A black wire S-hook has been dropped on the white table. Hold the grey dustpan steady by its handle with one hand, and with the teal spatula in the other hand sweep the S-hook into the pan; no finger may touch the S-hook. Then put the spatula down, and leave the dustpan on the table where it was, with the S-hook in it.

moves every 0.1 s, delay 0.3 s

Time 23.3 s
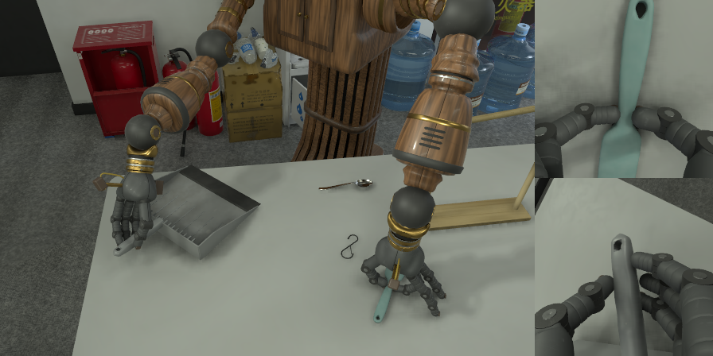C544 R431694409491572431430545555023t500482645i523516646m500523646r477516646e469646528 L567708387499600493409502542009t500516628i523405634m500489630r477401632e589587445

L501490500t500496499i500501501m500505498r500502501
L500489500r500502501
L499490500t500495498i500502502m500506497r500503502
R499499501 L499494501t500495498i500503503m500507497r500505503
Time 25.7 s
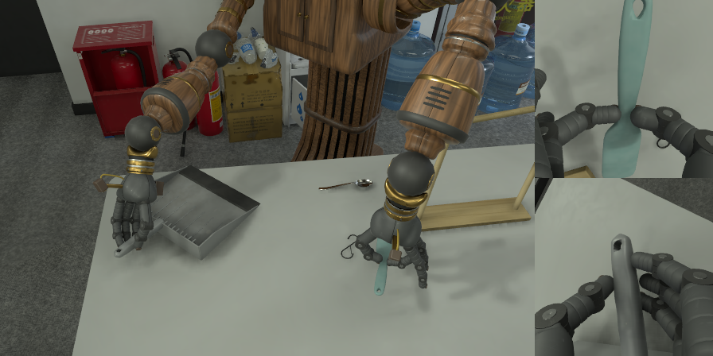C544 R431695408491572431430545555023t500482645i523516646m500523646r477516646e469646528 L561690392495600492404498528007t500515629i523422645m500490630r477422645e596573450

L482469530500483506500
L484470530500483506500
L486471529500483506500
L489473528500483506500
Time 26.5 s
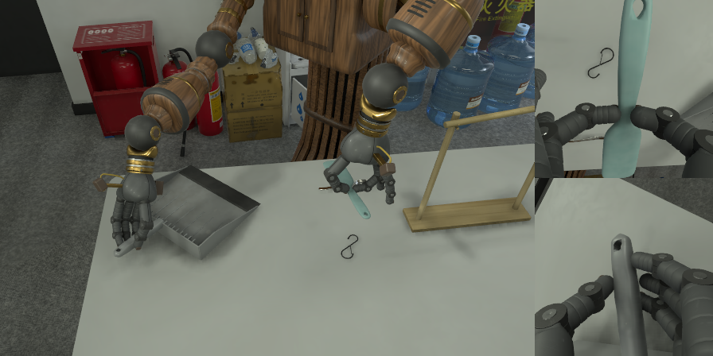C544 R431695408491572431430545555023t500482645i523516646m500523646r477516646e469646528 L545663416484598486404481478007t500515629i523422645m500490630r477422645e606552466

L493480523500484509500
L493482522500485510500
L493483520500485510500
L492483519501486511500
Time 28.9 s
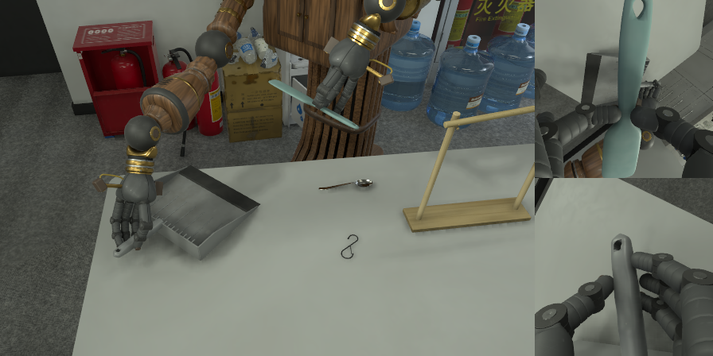C544 R431695408491572431430545555023t500482645i523516646m500523646r477516646e469646528 L530636447450581469466449421007t500515629i523422645m500490630r477422645e629544488

L495498503504496503500
L492496506506494506500
R500499501 L490495509509491508500
L489494510511490510500
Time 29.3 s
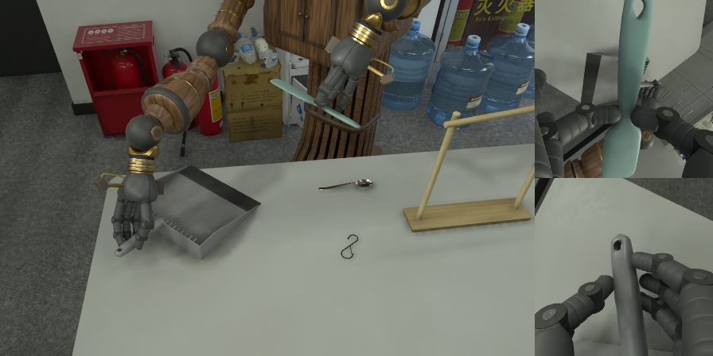C544 R432694408491572431430545555023t500482645i523516646m500523646r477516646e469646528 L531636448450581469467449420007t500515629i523422645m500490630r477422645e628543489

L488494509511491511500
L488494509512492511500
R502498499 L488495508512492512500
R501499499 L486496507512493512500
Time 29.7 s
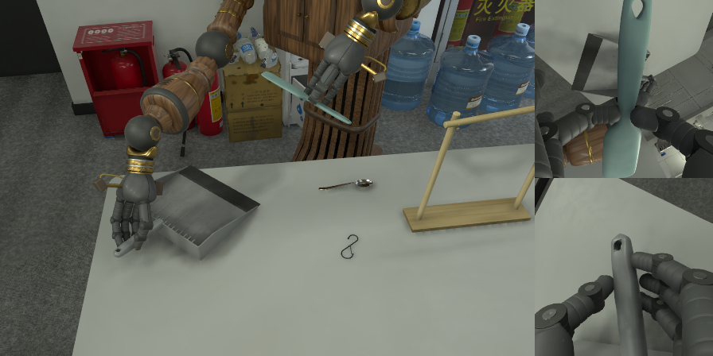C544 R431695408491572431430545555023t500482645i523516646m500523646r477516646e469646528 L526634450445579472483457411007t500515629i523422645m500490631r477422645e624539491

R501499499 L486497506512494512500
L486496505512494513500
L487495505512495513500
L490496504510497510500
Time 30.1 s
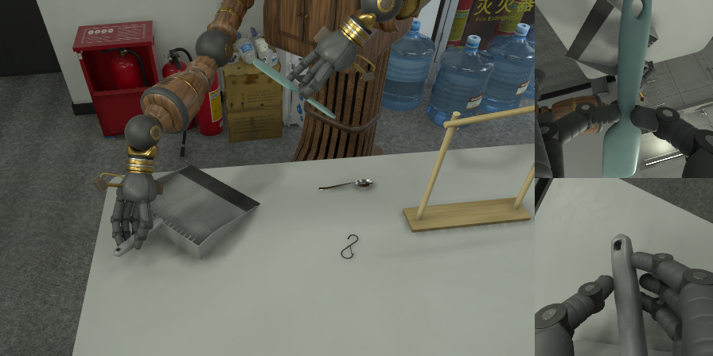C544 R431694408491572431430545555023t500482645i523516646m500523646r477516646e469646528 L520632454434572479500472404007t500515629i523422645m500490631r477422645e624540489

L493497503506498508500
L494497502505498507500
L495498501505498506500
L495498501506497508500
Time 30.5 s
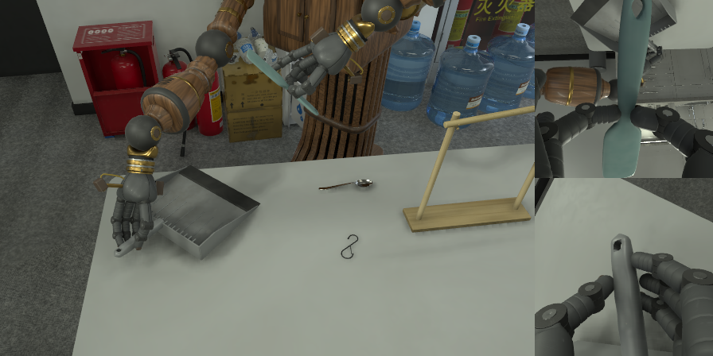C544 R431694408491572431430545555023t500482645i523516646m500523646r477516646e469646528 L514631456424563485511490401007t500515629i523422645m500490631r477422645e625544485

L493496501509496511500
L492495500511495513500
L493495498511495513500
L494496497511495513500
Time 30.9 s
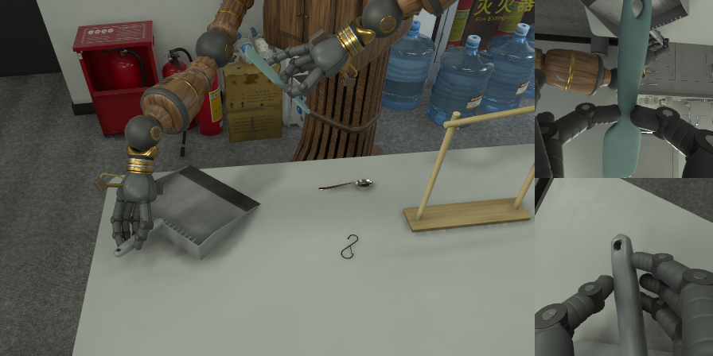C544 R431694408491572431430545555023t500482645i523516646m500523646r477516646e469646528 L511629456418556488515500401007t500515629i523422645m500490631r477422645e627547481

L495496497511495514500
L496497496511495514500
L498497494511495513500
L500498492511494513500
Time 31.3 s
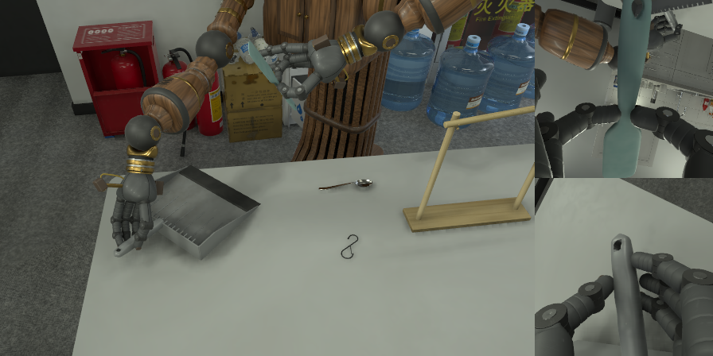C544 R431694408491572431430545555023t500482645i523516646m500523646r477516646e469646528 L508627456409541489520520404007t500515629i523422645m500490631r477422645e631556475

L502499492511493513500
L504500491511493513500
L506501490511493513500
L508503489511492513500
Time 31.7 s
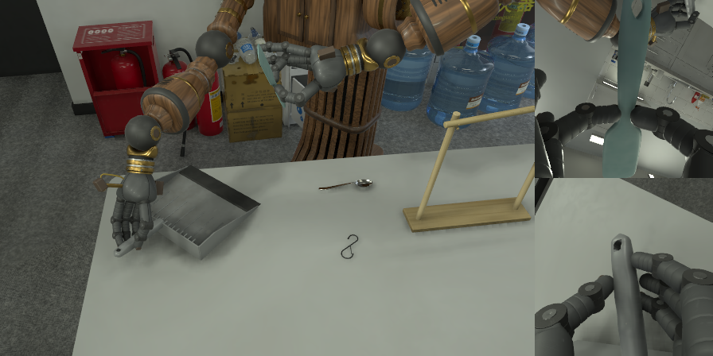C544 R431695408491572431430545555023t500482645i523516646m500523646r477516646e469646528 L507626453404524487522540411007t500515629i523422645m500490631r477422645e636567469

L509505489511492513500
L511506488511492512500
L513508488510491512500
L515510488510490512500
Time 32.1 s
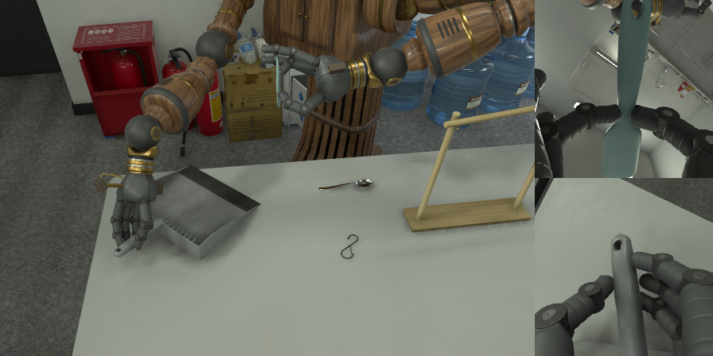C544 R431694408491572431430545555023t500482645i523516646m500523646r477516646e469646528 L509626448403507478522558422007t500515629i523422645m500490631r477422645e642583466

L516512488510490511500e519551511
L517514489511490511500e519551515
L520515490511490511500e508527508
L522517491510489510500e506517507
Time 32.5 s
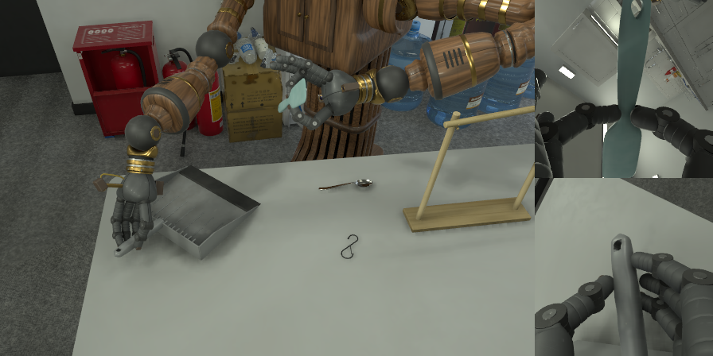C544 R431694408491572431430545555023t500482645i523516646m500523646r477516646e469646528 L515630442406493465519574435007t500515629i523422645m500490631r477422645e648600466

L523520492510489509500
L524521494511489510500
L524522495511489510500
L524522497510489510500
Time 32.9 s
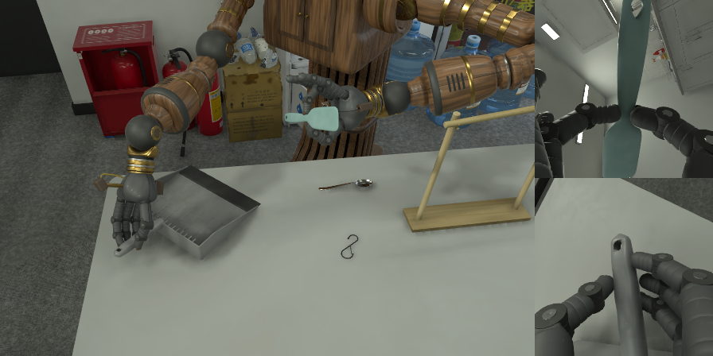C544 R431694408491572431430545555023t500482645i523516646m500523646r477516646e469646528 L523636437415486450515586450007t500515629i523422645m500490631r477422645e654616471

L522521499510489509500
L517518500509491507500
L511512500506494506500
L506506500503497504500
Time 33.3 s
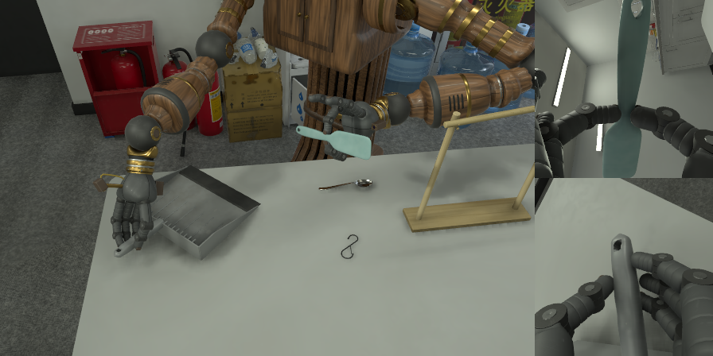C544 R431694408491572431430545555023t500482645i523516646m500523646r477516646e469646528 L534646435427483434508594467007t500515629i523422645m500490631r477422645e659638485

hold
hold
L500499500
hold
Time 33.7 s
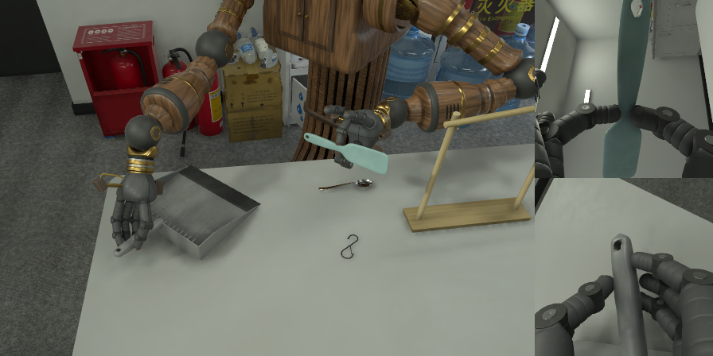C544 R431694408491572431430545555023t500482645i523516646m500523646r477516646e469646528 L540652434436483425502597477007t500515629i523422645m500490631r477422645e660651497

hold
L502501499501499502500
L504502497503497505500
L506502494505495508500
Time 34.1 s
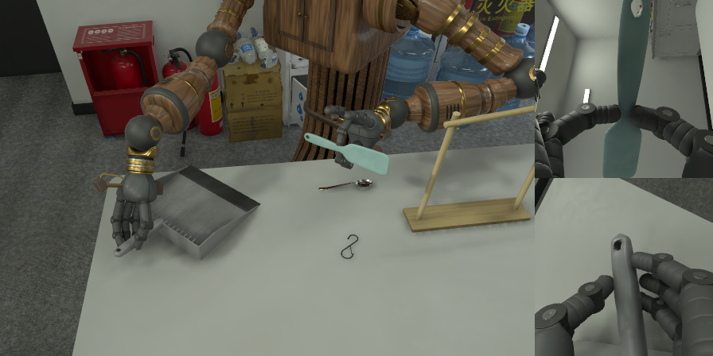C544 R431694408491572431430545555023t500482645i523516646m500523646r477516646e469646528 L540652434436483425502597477007t500515629i523422645m500490631r477422645e660650497

R501499501 L509501492507494512500
R500498501 L509499488507494514500
R499499501 L507498484507493515500
R498500501 L506497480507493516500
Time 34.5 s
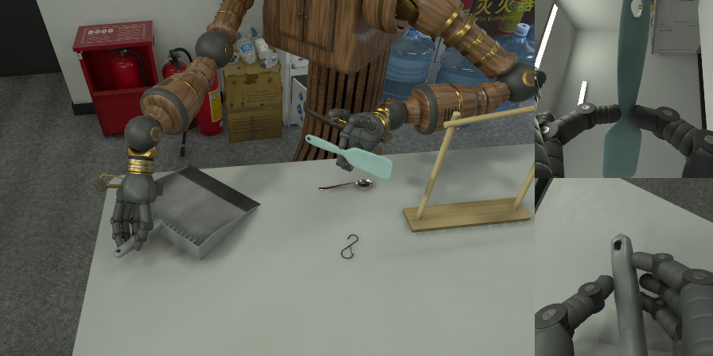C544 R431695408491572431430545555023t500482645i523516646m500523646r477516646e469646528 L542653432440482422496598481007t500515629i523422645m500490631r477422645e659657502

R498500501 L507496480507493516500
L509496480507493515500
R501499500 L510497480507493515500
L511498480507493515500
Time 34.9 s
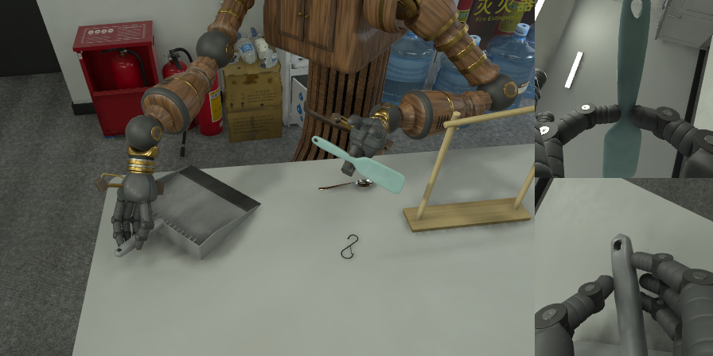C544 R431695408491572431430545555023t500482645i523516646m500523646r477516646e469646528 L545652425453479414475596490007t500515629i523422645m500490631r477422645e652669509

R501499500 L511499480508493515500
L511499481508493515500
R501498500 L513500482507492515500
L513501483507492515500
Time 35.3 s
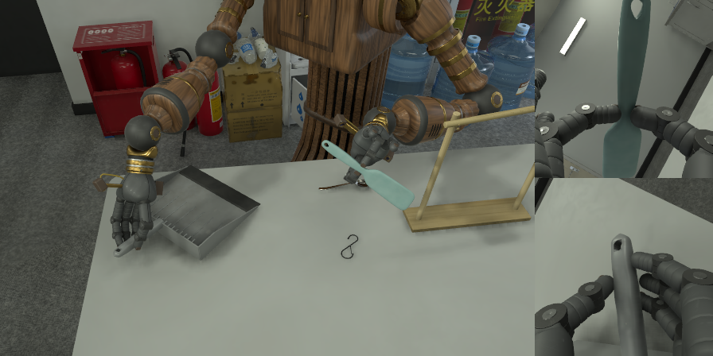C544 R431695408491572431430545555023t500482645i523516646m500523646r477516646e469646528 L550651416467479408454589496007t500515629i523422645m500490631r477422645e645676508

R501499500 L511503482507492515500
R501500500 L512505483508492515500
L512505485508492515500
L512506486507491514500
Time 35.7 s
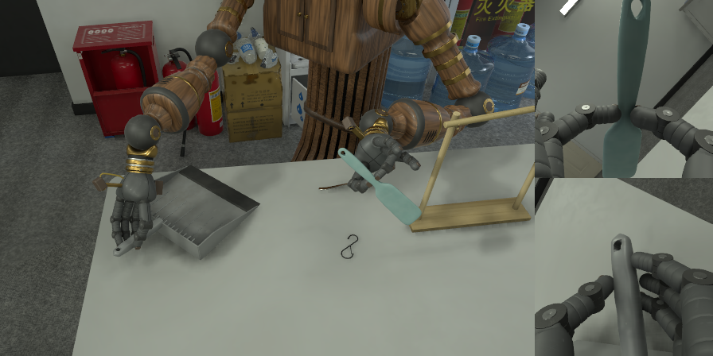C544 R431694408491572431430545555023t500482645i523516646m500523646r477516646e468645528 L555652408482484403435576499007t500515629i523422645m500490631r477422645e639679505

L511507486507491514500
L509508487508492514500
L509509489508492514500
R499499501 L508509491508491514500
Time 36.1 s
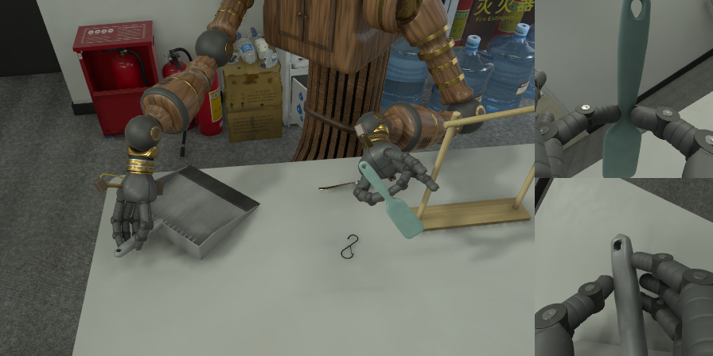C544 R431694408491572431430545555023t500482645i523516646m500523646r477516646e469645528 L561655401497492400420559498007t500515629i523422645m500490631r477422645e633682502

L508510491508491514500
L507511492508491514500
L507511493508491514500
L506511495509491514500
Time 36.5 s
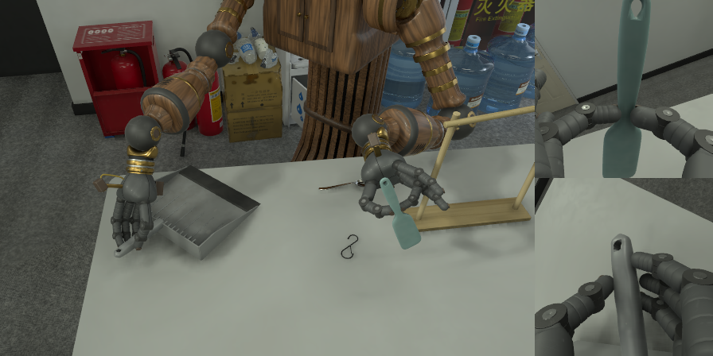C544 R431695408491572431430545555023t500482645i523516646m500523646r477516646e469646528 L565659395510505401409541493007t500515629i523422645m500490631r477422645e626684498

L505512496509491513500
L503512497509491513500
L502512498509491513500
R501499501 L503512500509490513500
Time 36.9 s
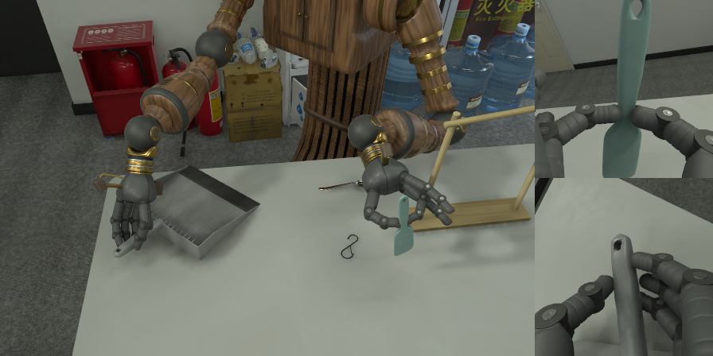C544 R431695408491572431430545555023t500482645i523516646m500523646r477516646e469646528 L568665392521520404404522484007t500515629i523422645m500490631r477422645e620685494

L502512502509490513500
R501498500 L499511502509490512500
R499499500 L496512502510491511500
L494512504510491512500
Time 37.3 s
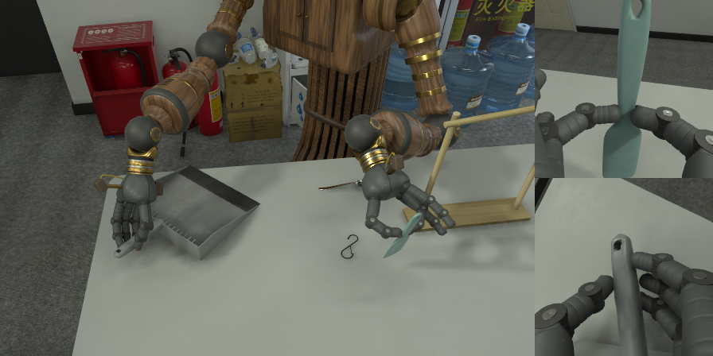C544 R431695408491572431430545555023t500482645i523516646m500523646r477516646e469646528 L570671391528537412404506472007t500515629i523422645m500490631r477422645e615686491

R499499501 L495511505510491511500
L497511505508492509500
L498512504506494506500
L500513502503497503500
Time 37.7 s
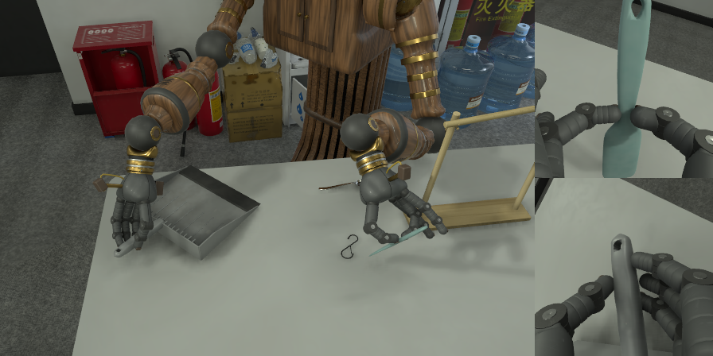C544 R431695408491572431430545555023t500482645i523516646m500523646r477516646e469646528 L568677393531555422409494459007t500515629i523422645m500490631r477422645e608685486

R502499500 L503512499501499501500
L505509497
L504505496
L503504497
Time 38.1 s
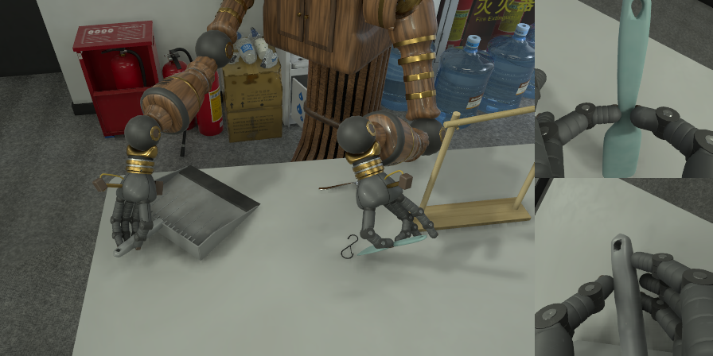C544 R431695408491572431430545555023t500482645i523516646m500523646r477516646e469646528 L567682394532564431414489450007t500515629i523422645m500490631r477422645e605685485

R500499501 L502503499
L500502501
L499500503
L498499504
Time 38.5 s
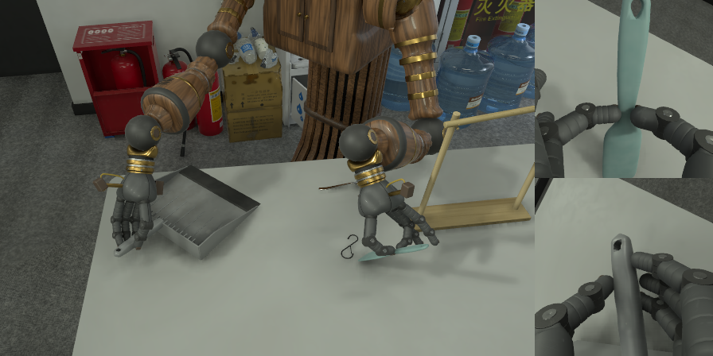C544 R431694409491572431430545556023t500482645i523516646m500523646r477516646e469646528 L568686393532565431414489450007t500515629i523422645m500490631r477422645e607685485

L498499504
hold
R500499500
hold
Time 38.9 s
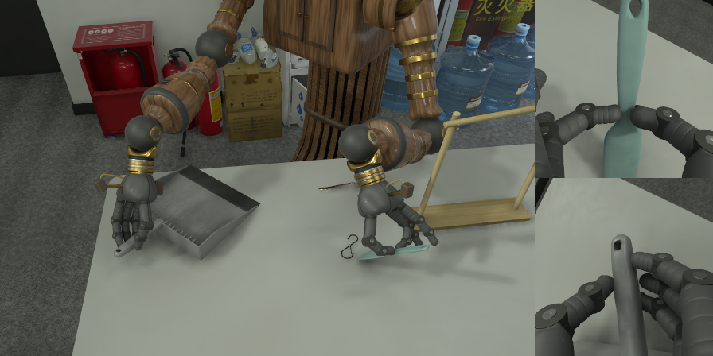C544 R431695408491572431430545555023t500482645i523516646m500523646r477516646e469646528 L568686393532565431414489450007t500515629i523422645m500490631r477422645e606686486

L499500500
hold
L499499501
L499499502
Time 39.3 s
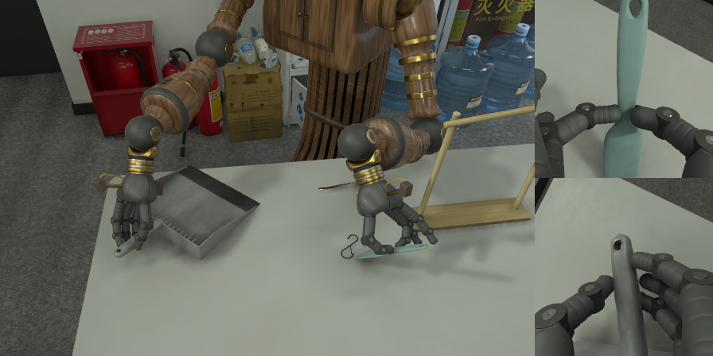C544 R431695408491572431430545555023t500482645i523516646m500523646r477516646e469645528 L568686394532565431414489450007t500515629i523422645m500490631r477422645e606686486

L499499504
L497500506
L493500507
L491500509
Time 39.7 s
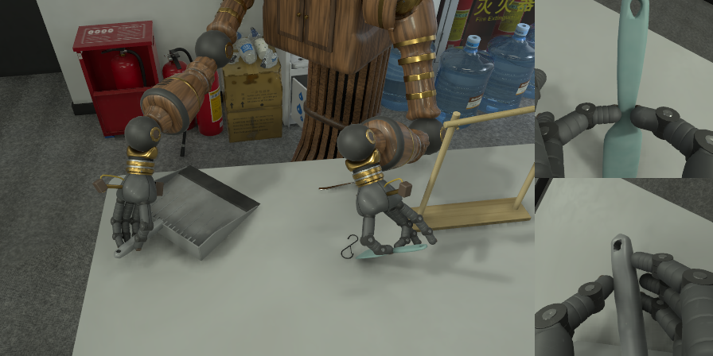C544 R431695408491572431430545555023t500482645i523516646m500523646r477516646e469646528 L568686394532565431414489450007t500515629i523422645m500490631r477422645e606686487

L491500511
R501498501 L490500513501500501500
L489500515
L488499517
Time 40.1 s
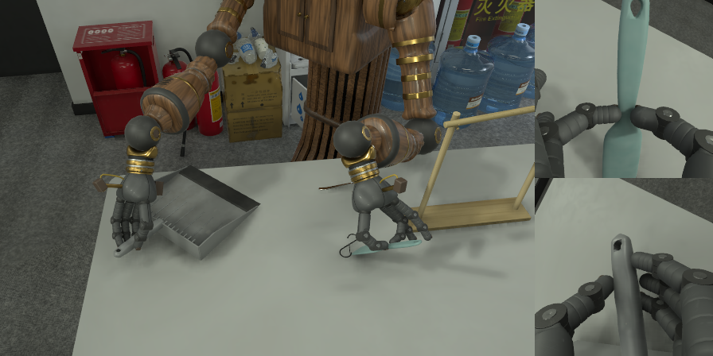C544 R431695408491572431430545555023t500482645i523516646m500523646r477516646e469646528 L565686397532565431414489450007t500515629i523422645m500490631r477422645e602688489

R502499500 L489500518
L488501517501501500500
L487501517
L487500516501501501500
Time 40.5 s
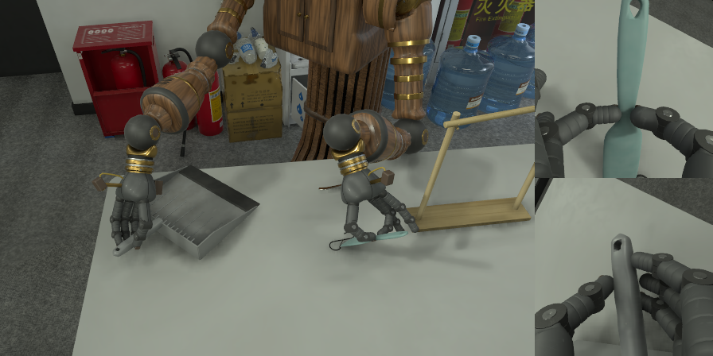C544 R431694409491572431430545556023t500482645i523516646m500523646r477516646e469646528 L560686403531566431414489450007t500515629i523422645m500490631r477422645e595692494

L488500515501502501500
L491500511
R500499500 L495500506
R500499501 L497500503
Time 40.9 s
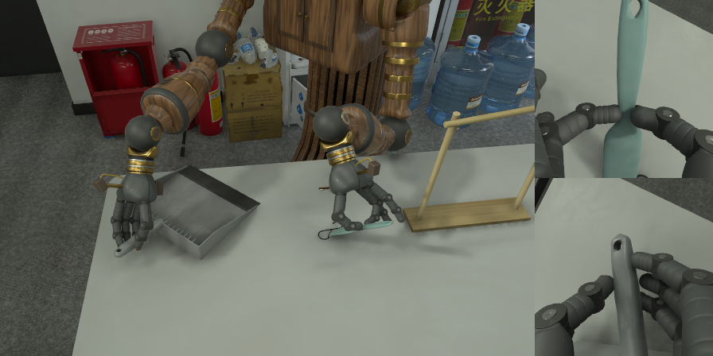C544 R431695408491572431430545555023t500482645i523516646m500523646r477516646e469646528 L554687410530567432414489451007t500515629i523422645m500490631r477422645e587695501

hold
hold
R500499500
hold
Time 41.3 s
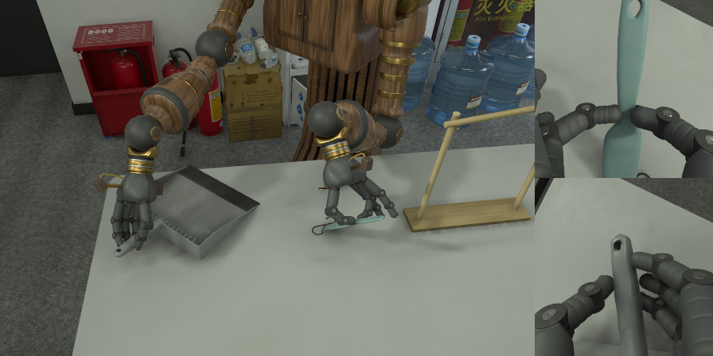C544 R431694408491572431430545555023t500482645i523516646m500523646r477516646e469646528 L552687413529567432413489452007t500515629i523422645m500490631r477422645e583696505

hold
L498500503501500501500
L496501506502500502500
L492502510503500503500m500511495
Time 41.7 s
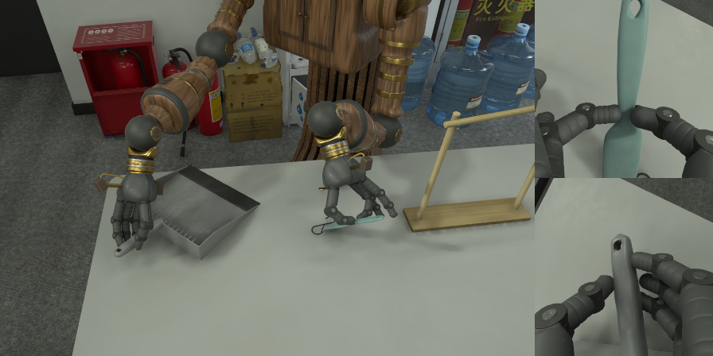C544 R431695408491572431430545555023t500482645i523516646m500523646r477516646e469646528 L551687414529567432413489452007t500515629i523422645m500490631r477422645e583696505

L490503514504499503500
L488504517505499504500
L487504517506499504500
L487504517505499504500
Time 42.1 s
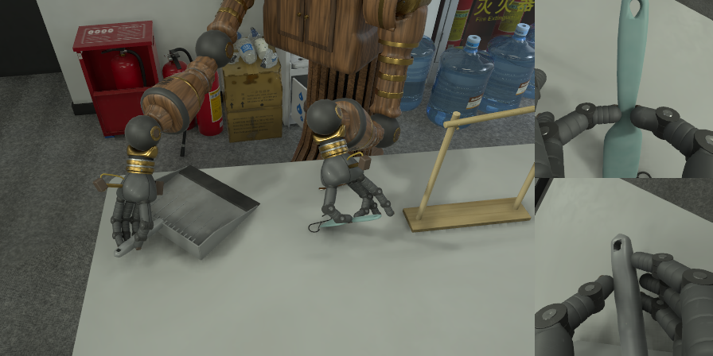C544 R431695408491572431430545555023t500482645i523516646m500523646r477516646e469646528 L549688416527570434413488452007t500515629i523422645m500490631r477422645e581696506

L488504517505499504500
L488504518505499503500
L488503517504499503500
L491502513503500502500
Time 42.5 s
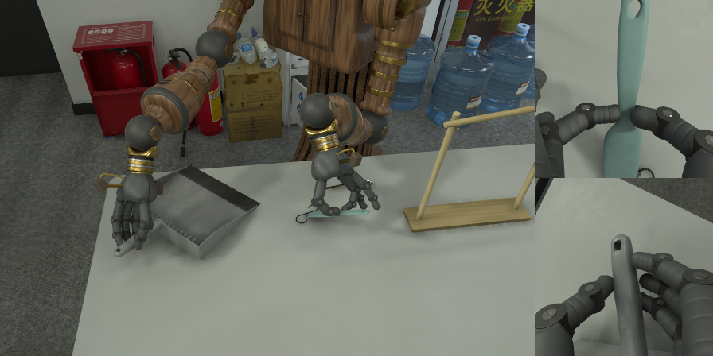C544 R431695408491572431430545555023t500482645i523516646m500523646r477516646e469646528 L544690423524576440415486449007t500515629i523422645m500490631r477422645e574697511

L495500508502500501500
L498496501501502501500
L500492494499505500500
L499487491497509498500
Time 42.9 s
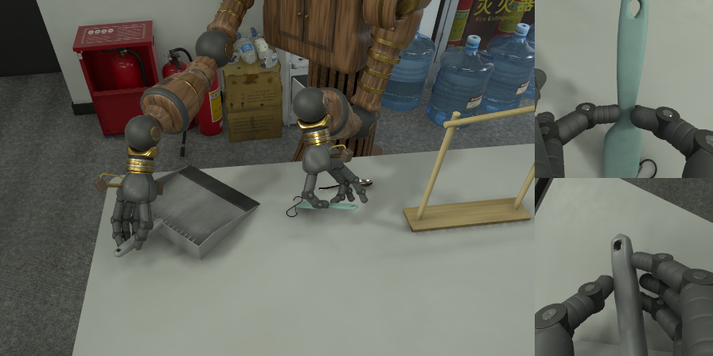C544 R431695408491572431430545555023t500482645i523516646m500523646r477516646e469646528 L539691430521581445416486448007t500515629i523422645m500490631r477422645e567697517

L496483491496513498500
L492485492496516498500
L490489493497517499500
L489494494498518499500
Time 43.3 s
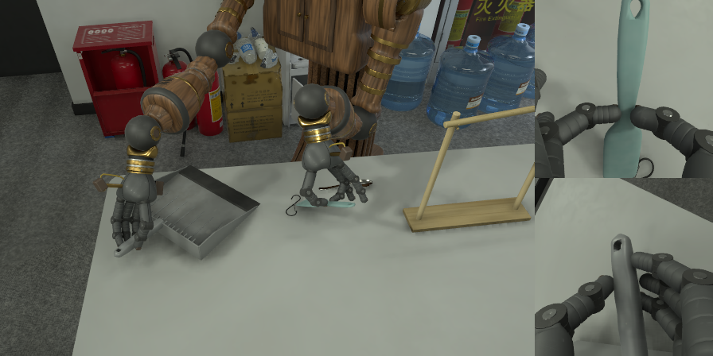C544 R431695408491572431430545555023t500482645i523516646m500523646r477516646e469646528 L538688428517580443412486454007t500515629i523422645m500490631r477422645e568696515

L489498496499519500500
L488499497499519500500
L488499498498518500500
L488499499498518500500
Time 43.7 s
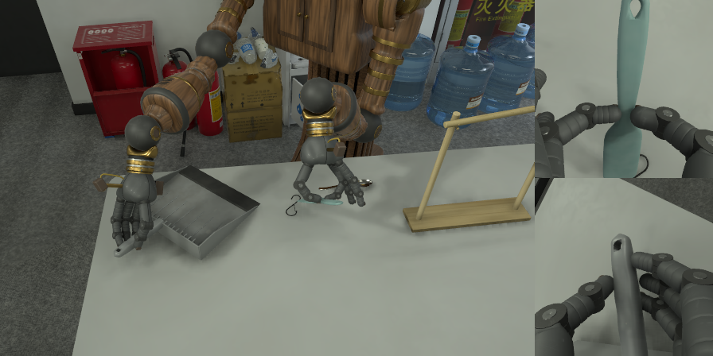C544 R431695408491572431430545555023t500482645i523516646m500523646r477516646e469646528 L534684425504577436403487478007t500515629i523422645m500490631r477422645e571696511

L488499500499519500500
L488499501499519501500
L488499502499519501500
L488499503499519500500
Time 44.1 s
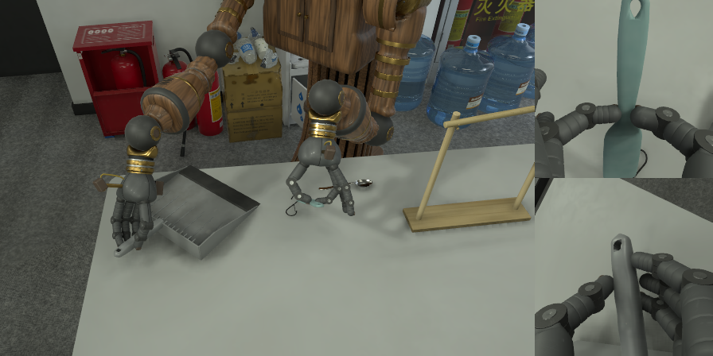C544 R431695408491572431430545555023t500482645i523516646m500523646r477516646e469646528 L528683424486576436401487506007t500515629i523422645m500490631r477422645e579697508

L488499503499518500500
L489500504499518501500
L489499505499519501500
L490499506499519501500
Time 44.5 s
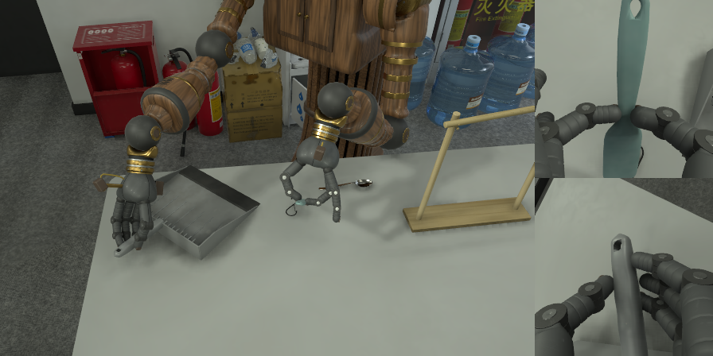C544 R431695408491572431430545555023t500482645i523516646m500523646r477516646e469646528 L522683424468575442407487534007t500515629i523422645m500490631r477422645e588696503

L490499506499519501500
L490499507499518501500
L491499508499518501500
L492499508499519501500
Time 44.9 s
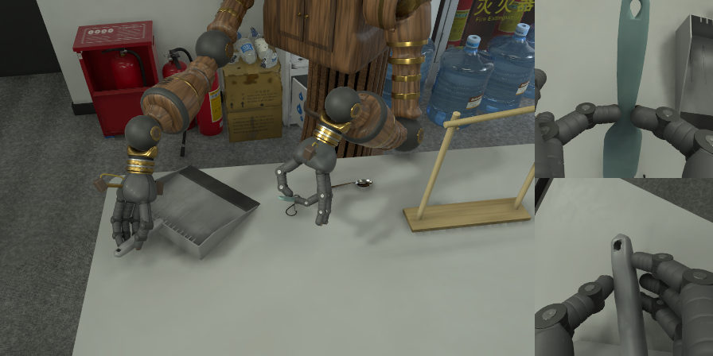C544 R431695408491572431430545555023t500482645i523516646m500523646r477516646e469646528 L517683426453573451420488559007t500515629i523422645m500490631r477422645e596693497

L493499509500519501500
L493498509500519501500
L493499510499518501500
L494499511499518502500
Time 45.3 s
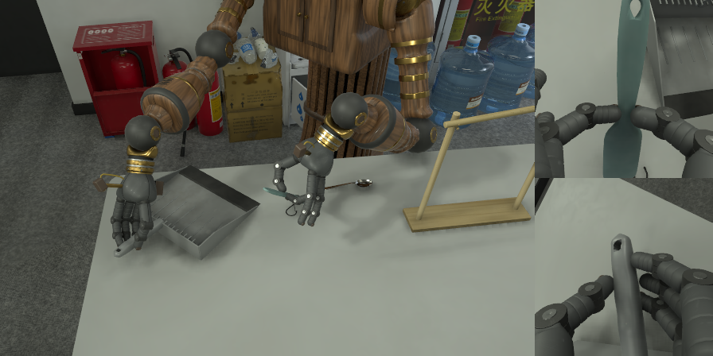C544 R431695408491572431430545555023t500482645i523516646m500523646r477516646e469646528 L512683430440572465440488579007t500515629i523422645m500490631r477422645e603690493

L495499511500519501500
L496499511500519501500
L497499510500518501500
L498499511500518501500
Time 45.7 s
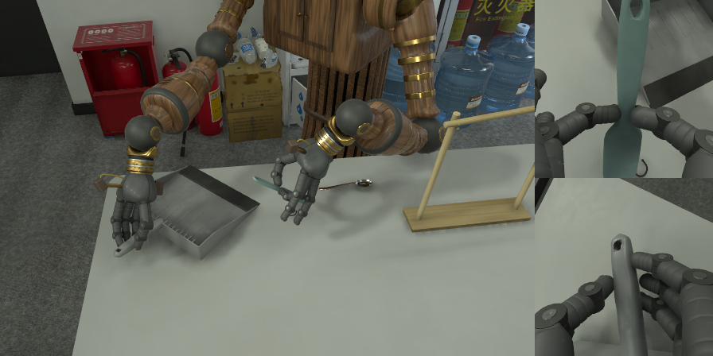C544 R431695408491572431430545555023t500482645i523516646m500523646r477516646e469646528 L509683435432571482464488592007t500515629i523422645m500490631r477422645e606687489

L499499512500519501500
L500498512499519502500
R500499500 L500499512500518502500
R498500500 L499500511500518501500
